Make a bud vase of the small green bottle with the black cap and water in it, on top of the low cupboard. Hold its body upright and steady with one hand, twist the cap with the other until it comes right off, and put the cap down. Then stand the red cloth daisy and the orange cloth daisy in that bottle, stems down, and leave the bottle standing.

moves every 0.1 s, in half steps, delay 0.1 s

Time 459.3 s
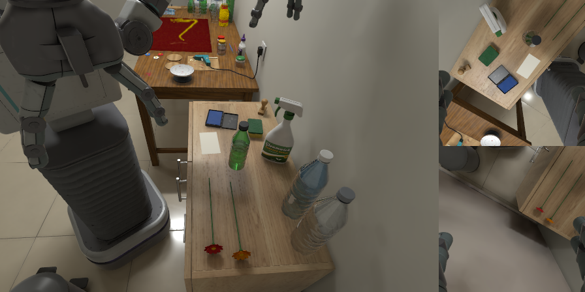C547 R469550301500600500579500562126t500425646i512574647m488574647e374510306 L540541403500600500421500438126t500575645i512426647m488426647e482509472

R496498500 L496496500
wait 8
R498500504502500499500 L496498500t500499500i500501500m500501500
R505514516509504495500t500506500i500494500m500494500 L495506499500504500500t500494500i500506500m500506500
R512534528518508492500t500512500i500489500m500489500 L492514495500510500500t500488500i500512500m500512500
R519552535530510484500i500489500m500489500 L492520491500514500500t500488500i500512500m500512500
R523564542542510480500t500510499i500490499m500490499 L488526488499518498500t500490500i500511500m500511500
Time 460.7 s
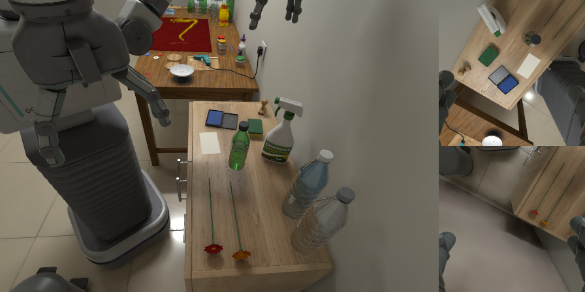C547 R471554304503600506580494559120t500431646i512568647m488568647e374511304 L540543402500600500419500441119t500569646i512432647m488432647e482510473

R521564543545510478500t500507500i500489500m500489500 L486532485499522498500t500493500i500511500m500511500
R518566545547510477500t500506500i500489500m500489500e479564433 L485536486500526500500t500495500i500511500m500511500
R517568548547512481500t500505500i500495500m500495500e480584431 L485538486500528500500t500495500i500511500m500511500
R517572548549514485500t500506500i500496500m500496500e489596434 L486538485500528500500t500494500i500511500m500511500
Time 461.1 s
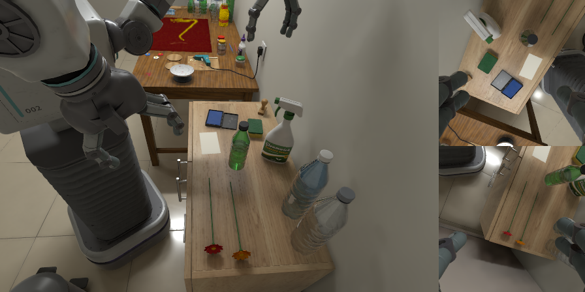C547 R477568314519591536581465546096t500442646i512554647m488554647e369522291 L538550399500600500411500455094t500558646i512446647m488446647e485513475

R520578553548518490500t500498500e493594449 L485538483498526501500t500493500i500511500m500511500
R520582558545522497500t500504501i500492500m500492500e498596457 L485540483498526501500t500492500i500511500m500511500
R519584563543526502500t500501500i500499500m500499500e506584471 L486542485500526500500t500491500i500512500m500512500
R520582560539530507500t500504500i500498500m500498500e508570482 L485542483500526500500t500491500i500510500m500510500
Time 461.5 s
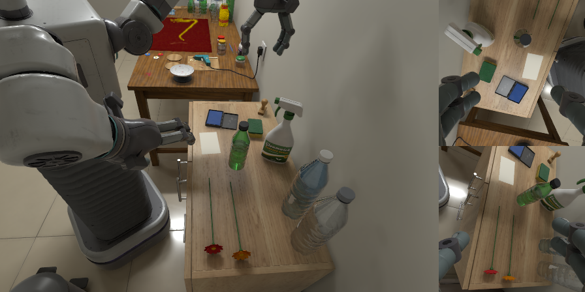C547 R482585326532572561583447519089t500444646i512550647m488550647e367541279 L536559395500600499404499474074t500551646i512459647m488459647e488517476

R521576559536534509500t500511499i500494500m500494500e511570487 L484542481500526500500t500491500i500505500m500505500
R521574559534536510500t500502500i500502500m500502500 L486544480500528500500t500491500i500503500m500503500
R523570558534538510500 L486546480500528500500t500489500
R525568557535538507500t500496500 L486548480500526500500t500497499i500505499m500505499
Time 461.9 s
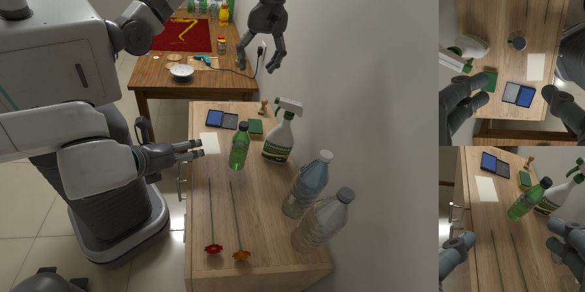C547 R487602339544556570586452484076t500453646i512546647m488546647e369555276 L533569391499600500400499494055t500540646i512467647m488467647e492521476

R525564555534538506500 L486548480500526500500t500498500i500501500m500501500
R528562555534540503500 L486550480500528500500t500497499i500502499m500502499
R530556554535538500500 L487548482500526500500t500497500i500499500m500499500
R530556554536538497500 L489548486500526500500
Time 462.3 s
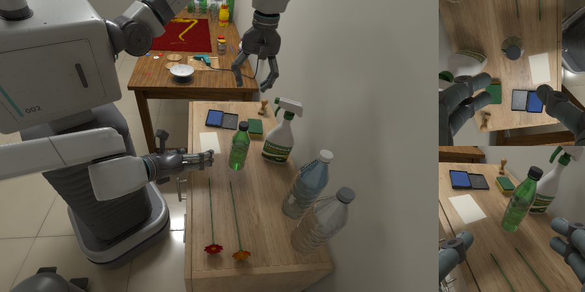C547 R494617352561541568579466449084t500449646i512550647m488550647e374561278 L531581387499600501401499514047t500535646i512470647m488470647e496524474

R531554552536536495500 L490546487499526498500t500499500
R534556554538536494500 L489546490499526498500e514512492
R539556554538534494500 L490540492499524498500
R540552555537532492500 L494534494497520499500
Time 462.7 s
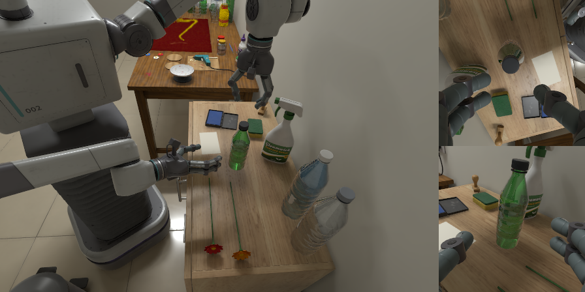C547 R502629363579522557561482423084t500449646i512550647m488550647e383573283 L529592384500600501406500533046t500532645i512470646m488470646e499528473

R538546552530526492500e529614553 L496526498498516501500
R533534541520516495500 L496518500500512500500
R519516524510508497500 L496508500
R503504505503504498500
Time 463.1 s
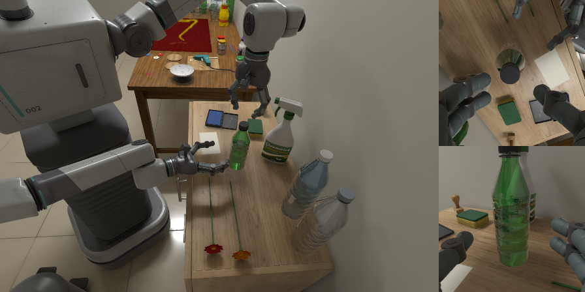C547 R510638373588507546546498411084t500449646i512550647m488550647e390595293 L529598383500600500410500544045t500532645i512470646m488470646e501531473

L496496500
R497496499
hold
hold
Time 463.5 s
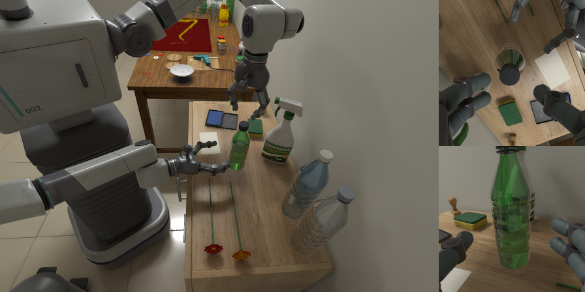C547 R512640374590505544544500410084t500449646i512550647m488550647e390598294 L529599383500600500411500546045t500532645i512470646m488470646e501531473

R497494502 L497496502
L497494502
R496494500
L497494502
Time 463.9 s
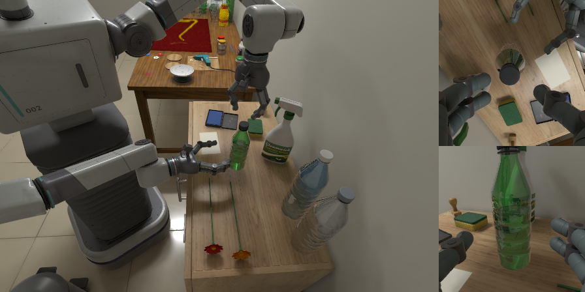C547 R512640375590505544544500410084t500449646i512550647m488550647e390597294 L529599383500600500411500546045t500532645i512470646m488470646e501531473

hold
hold
R522498513t500504500i500496500m500496500 L498516501t500499500i500501500m500501500
R547500524t500507500 L498534501t500494499i500504499m500504499
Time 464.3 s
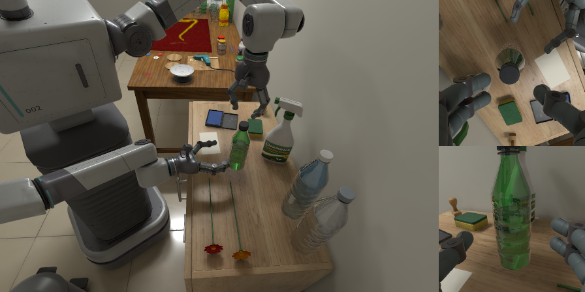C547 R512640374590505544544500410084t500449646i512550647m488550647e390597294 L529599383500600500411500546045t500532645i512470646m488470646e501531473

R562502533t500503500i500499500m500499500 L501546502t500498500i500502500m500502500
R564504534t500502500i500498500m500498500 L502548503t500495499i500504499m500504499
R558502531t500509500i500492500m500492500 L499544503t500489498i500509499m500509499
R544498523t500498500i500499500m500499500 L496530500t500498500i500501500m500501500
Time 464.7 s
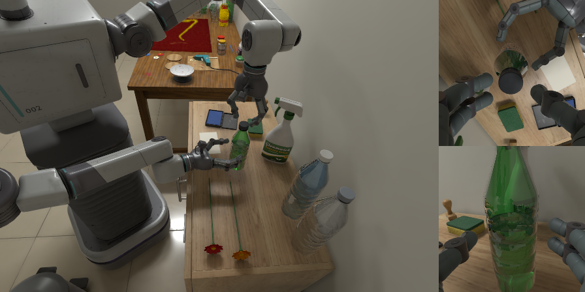C547 R524641381590505544544500410077t500453646i512547647m488547647e398601305 L530608383500600500411500545040t500529645i512472646m488472646e503534473

R524496513t500506500i500493500m500493500 L495514499t500503501i500498501m500498501
Rt500495500i500503500m500503500 L496502500
hold
hold
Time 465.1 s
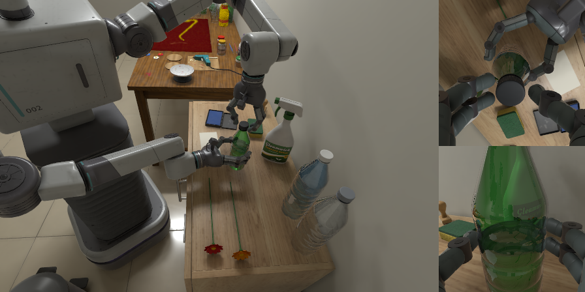C547 R531641384590505544544500410068t500457646i512542647m488542647e402602311 L529613383500600500411500546037t500528645i512473646m488473646e504535472

hold
hold
Rt500505496i500496496m500496496 Lt500495500i500505500m500505500
hold
Rt500505495i500494494m500494494 Lt500495500i500505500m500505500
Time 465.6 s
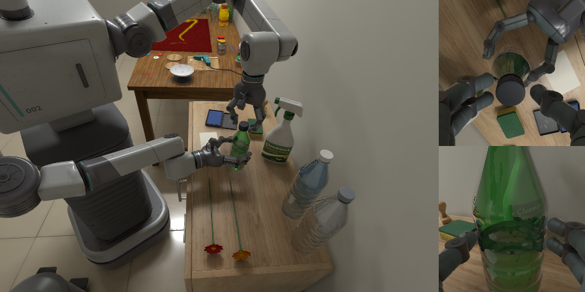C547 R531641384590505544544500410074t500454645i512545646m488545646e402602311 L530613383500600500411500546038t500528645i512473647m488473647e504535472

Rt500505493i500495493m500495493 Lt500495500i500505500m500505500
Rt500505493i500495493m500495493 Lt500495500i500505500m500505500
Rt500504494i500496493m500496493 Lt500495500i500505500m500505500
Rt500504499i500499500m500499500 Lt500501500i500501500m500505500
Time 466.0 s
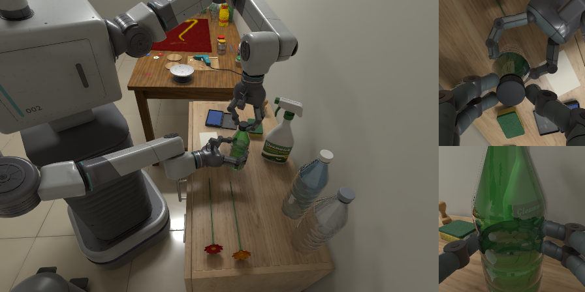C547 R531641384590505544544500410060t500461638i512538638m488538638e402602311 L529613383500600500411500546026t500522646i512479647m488479647e504535472

Rt500507503i500495502m500495502 Lt500495498i500503499m500503499
Rt500513502i500490502m500490502 Lt500488495i500508497m500508497
Rt500515500i500487499m500487499 Lt500481492i500513495m500512495
Rt500515497i500487496m500487496 Lt500485495i500510496m500510496
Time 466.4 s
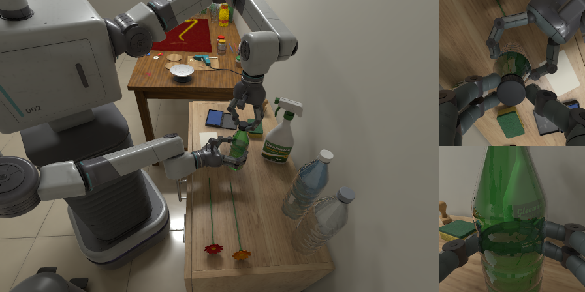C547 R531641384590505544544500410056t500463639i512536638m488536638e402602311 L529613383500600500411500546023t500522645i512481647m488481647e504535472

Rt500515494i500488495m500488495 Lt500487496i500510497
Lt500487496
Rm500491497 Lt500486495
hold
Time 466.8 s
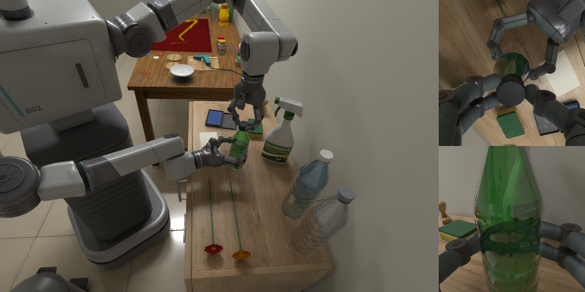C547 R531641384590505544544500410051t500465639i512533637m488533637e402602311 L529613383500600500411500546022t500521645i512481646m488481646e504535472

hold
Lt500485494i500511496m500511496
Rt500513494i500491496m500491496
Lt500484494
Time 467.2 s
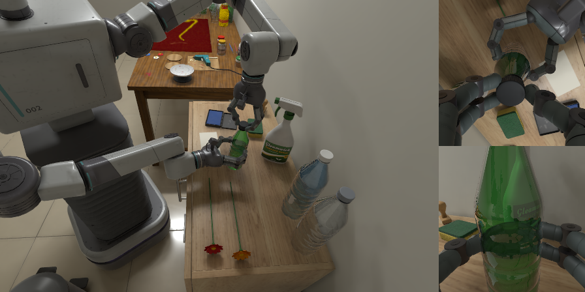C547 R531641384590505544544500410049t500466637i512533636m488532636e402602311 L529613383500600500411500546022t500521645i512481646m488481646e504535472

Li500512496m500512496
hold
Lt500484494
Lt500480492i500515494m500516494
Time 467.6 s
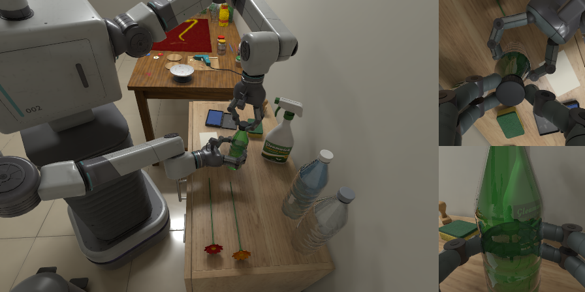C547 R531641384590505544544500410049t500467636i512533635m488533635e402602311 L529613383500600500411500546022t500520645i512481646m488481646e504535472

Lt500470485i500523490m500523490
L498496501500496500500t500469484i500524489m500524489
L498496501500478500500i500525489m500525489
L496496500499454498500
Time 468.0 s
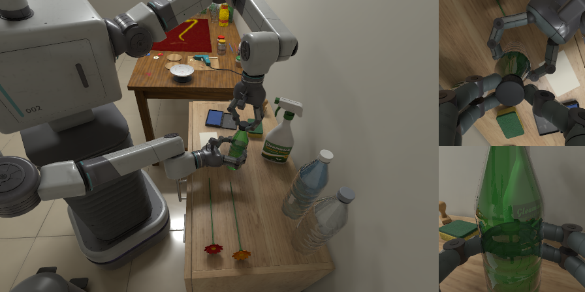C547 R531641384590505544544500410049t500467635i512533635m488533635e402602311 L529613383500600500411500545021t500520645i512481646m488482646e504535472

L496496500499426498500e492470486
L496496500500402500500t500468483i500525489m500527488
L497496499500390500500
L497496499500388500500
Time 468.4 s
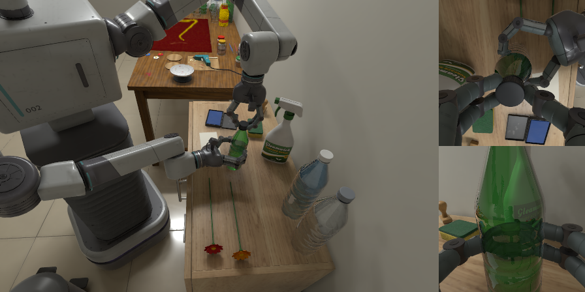C547 R531641384589505544544500410049t500467635i512533635m488533635e402602311 L529613383500600500400500496020t500519644i512482646m488481646e502530471

L497496499500388500500
L497496499500392500500e482458474
L498496501500390500500
L498494501502388499500
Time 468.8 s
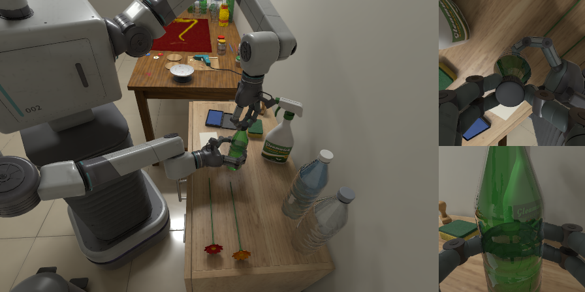C547 R531641384590505544544500410049t500467635i512533635m488533635e402602311 L529613383500600500434500424020t500519644i512482646m488481646e499522466

L497494499501390497500
L497496499499392498500e492480482
R496496500 L498496501500392500500e503498493
L500494500500390500500e504500495
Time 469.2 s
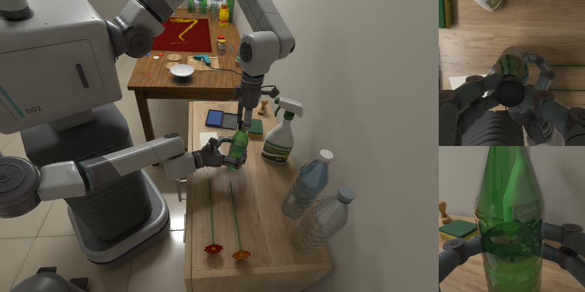C547 R531641384590505544544500410049t500467635i512533635m488533635e402602311 L529613383500600500510500401020t500519644i512482646m488481646e495514461

L500496500499392498500e504500495
L498496501499390498500e504504500
L498494501499390498500e505508501
L498494501499388498500e501500495
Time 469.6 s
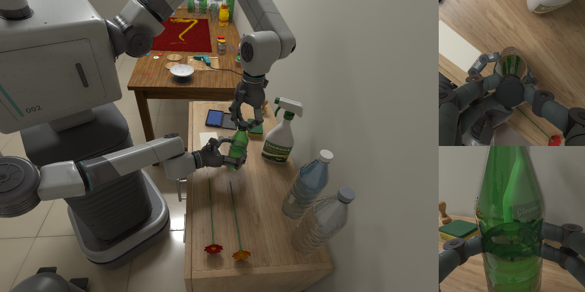C547 R531641384590505544544500410049t500467635i512533635m488533635e402602311 L530613383500600500579500439020t500519645i512482646m488482646e495514461

L500496500499392498500e501498495
L499494503499392498500e503502498
L499494503499388498500e503502498
L499496503499390498500e501500495
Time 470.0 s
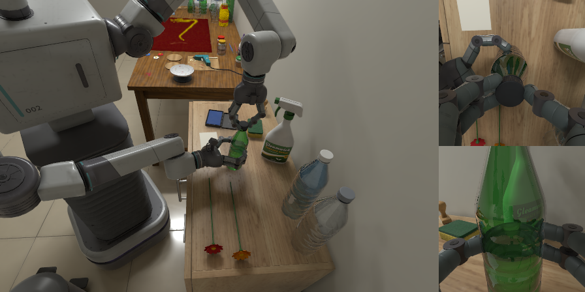C547 R531641384590505544544500410049t500467635i512533635m488533635e402602311 L530612383500600500599500517020t500519645i512482646m488481646e495514462

L498496501502388499500e505504497
L498494501502390499500e506506499
L499496503501390497500e499496494
L498496504501390497500e496490489
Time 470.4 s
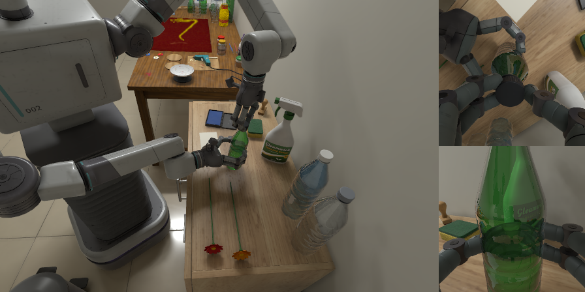C547 R531641384590505544544500410049t500467635i512533635m488533635e402602311 L530612383499600500564501577020t500519645i512482646m488482646e495515462

L495496503502390499500e493484484
L496494500500398500500
L497486502500436500500
L497478502500476500500
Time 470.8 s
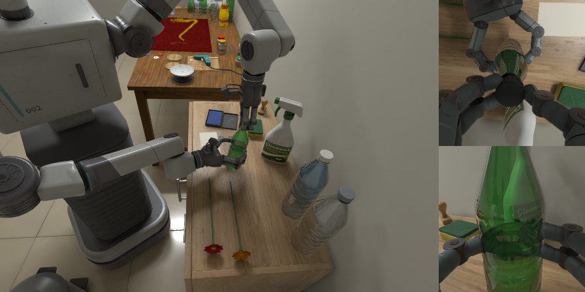C547 R531641384590505544544500410049t500467635i512533635m488533635e402602311 L530612383500600500480500598020t500519644i512482646m488481646e492511460

L497482502500496500500
hold
hold
hold
